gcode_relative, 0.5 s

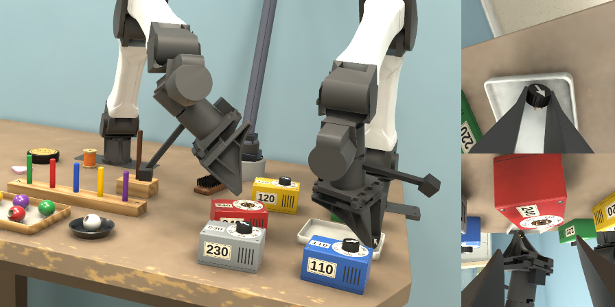R 363 67 89, -28 71 -64, -91 -41 -6, 75. L 338 306 30, -26 14 -96, 83 -46 -30, 23. Camera 1200 283 348, -94 -25 -23, -28 96 9

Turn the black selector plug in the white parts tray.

T2 G91 G1 X-8.1 Y-9.6 Z3.2 A-0.8 B-5.0 C15.3 S12.5
